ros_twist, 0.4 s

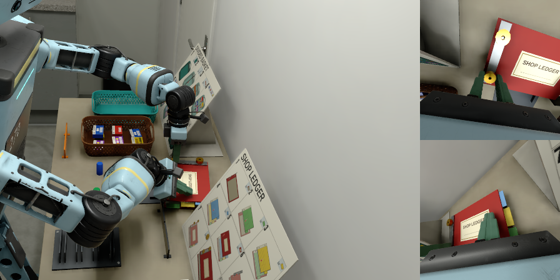R 535 106 49, 72 31 -62, -1 -88 -47, 0. L 500 287 58, 0 -1 -100, 4 -100 1, 25. Base. Camera 417 -1147 965, 11 86 -50, 99 -7 11

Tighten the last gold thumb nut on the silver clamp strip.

right_twist: {linear: {x: 0.000, y: 0.000, z: 0.000}, angular: {x: 0.00, y: 0.00, z: 0.00}}
right_gripper: {position: 0.000}
left_twist: {linear: {x: 0.000, y: 0.001, z: -0.001}, angular: {x: -0.01, y: -0.02, z: -2.23}}
left_gripper: {position: 0.000}
cmd_vel: {linear: {x: 0.000, y: 0.000}, angular: {z: 0.000}}
